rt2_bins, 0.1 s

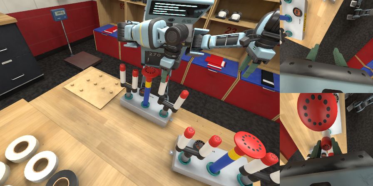R 569 13 319, 0 -1 -100, -92 39 0, 31. L 530 359 392, 0 0 -100, -99 12 0, 49. Base. Camera 1097 -60 705, -72 -6 -70, -15 99 7

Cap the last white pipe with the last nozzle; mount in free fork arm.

0 129 130 125 128 128 128 252 128 128 128 128 128 128 141 128 128 128
